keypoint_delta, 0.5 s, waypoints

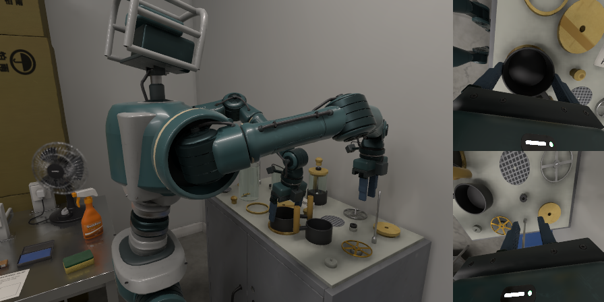R 434 340 782, 0 100 0, 85 0 53, 37. L 188 425 836, -10 98 19, 88 -1 48, 97. Base. Camera 487, -1 23 97, 100 2 0

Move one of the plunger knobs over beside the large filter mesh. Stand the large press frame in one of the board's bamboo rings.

R500500500500500500500500500 L500505500492500496509500505 B500500500
